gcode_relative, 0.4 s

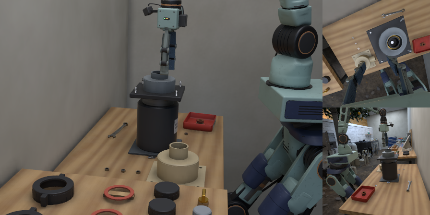R 437 32 314, 0 0 -100, -27 -96 0, 76. Camera 507 1360 571, -4 -96 -28, -100 3 4

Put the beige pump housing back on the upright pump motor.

G91 G1 X-18.9 Y77.2 Z-39.7 A-0.6 B-0.1 C2.3 S76.4
